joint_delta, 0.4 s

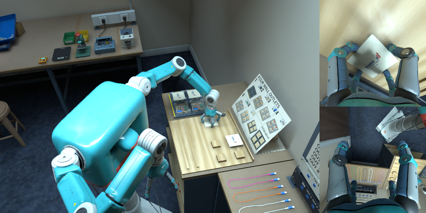R joints 96 53 -49 103 113 -114 -11, 382 -172 1314, 0 0 -100, 0 100 0, 126, tips 0 -73 123, 72 0 123, 0 72 123, -72 0 123. L joints 18 82 -53 81 -93 53 -54, 321 606 842, 0 0 -100, 55 -83 0, 83, tips 0 48 123, 49 0 123, 0 -49 123, -48 0 123. Torso joints 568. Base. Camera 682 -598 2170, -38 62 -69, 88 47 -7

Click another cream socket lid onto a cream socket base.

L499502501501503501498483t500492500i492500500m500506500r508500500 B500500500
